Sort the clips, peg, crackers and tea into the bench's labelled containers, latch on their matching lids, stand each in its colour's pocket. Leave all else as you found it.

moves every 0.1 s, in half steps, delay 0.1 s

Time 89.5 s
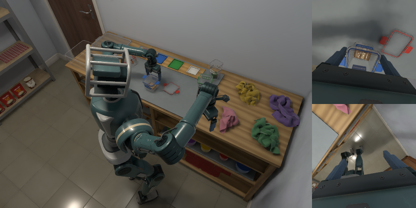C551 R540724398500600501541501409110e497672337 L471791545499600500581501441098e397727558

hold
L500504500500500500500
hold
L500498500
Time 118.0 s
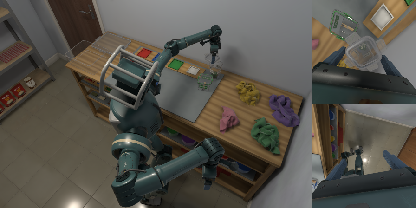C551 R533724333501600501486501401110e463672304 L578764557500600499509501600105e506724541

hold
L503502500
L514512499501500496500
L525524499501500490500
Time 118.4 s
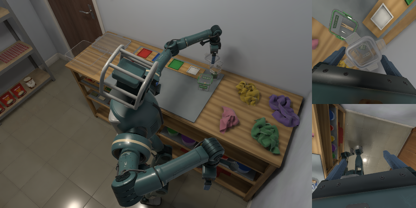C551 R533724333501600501486501401110e463672304 L578764557500600500509500600105e506724541

L534532499499500486500e501504501
L535536497498498485500e500506500
L525534499500498489500e499506501
L514530499501500493500
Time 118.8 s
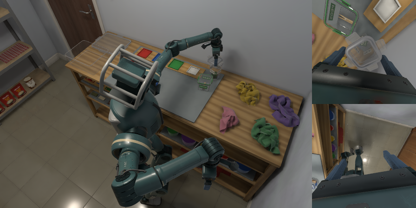C551 R533724333501600501486501401110e463672304 L584770557509600499509500600105e506725541

L506520500
L500514500
L500508500
L500506500
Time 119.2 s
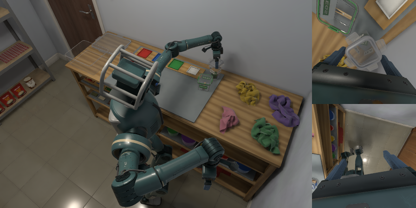C551 R533724333501600501486501401110e463673304 L586775557512599500509499600105e506726541

hold
L500504500
L500504500499500499500
hold
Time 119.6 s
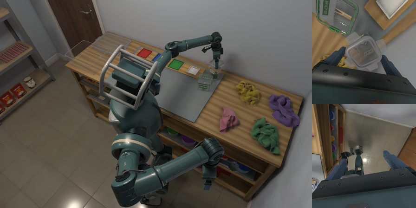C551 R533724333501600501486501401110e463673304 L586776557511599500509499600105e506727541

hold
L500500500
L500498500
L503498500
L506498500
L508498500
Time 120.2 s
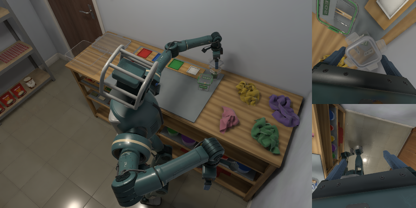C551 R533724333501600501486501401110e463673304 L586776557512599499509500600105e506727541

L508500500501500501500
L506504500502500507500
L503508500502500513500
L501510501501500514500
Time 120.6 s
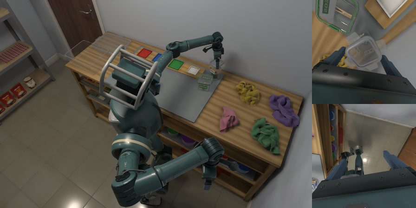C551 R533724333501600501486501401110e463673304 L587776557510600500509500600105e509727540

L500510500501500514500
L497512500
L496514502502500504500
hold
